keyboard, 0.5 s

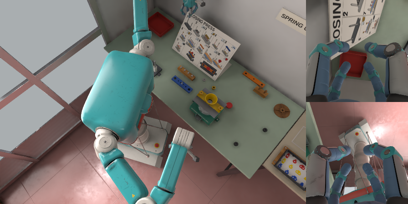R 72 967 171, 1 100 0, -100 1 6, 32, tips 0 -23 123, 23 0 123, 0 23 123, -24 0 123. L 172 953 1025, 1 100 3, 15 2 -99, 37, tips 0 25 123, 25 0 123, 0 -25 124, -26 0 123. Base. Camera 1258, -5 92 39, 100 6 0

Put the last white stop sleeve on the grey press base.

L> a34 f15 w93 i1 q2
